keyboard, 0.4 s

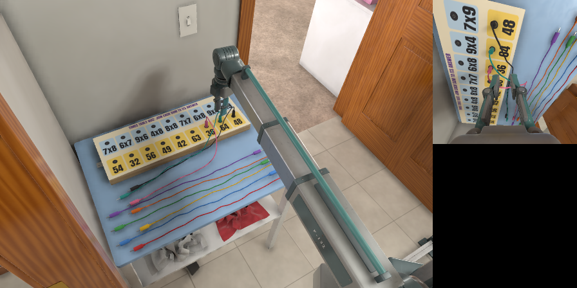R 35 874 876, -4 100 -4, 66 0 -75, 21. Base. Camera 1030, 2 78 63, 100 -2 0

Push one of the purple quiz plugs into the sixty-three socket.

> d32 f3 s35 i10 e4 l12
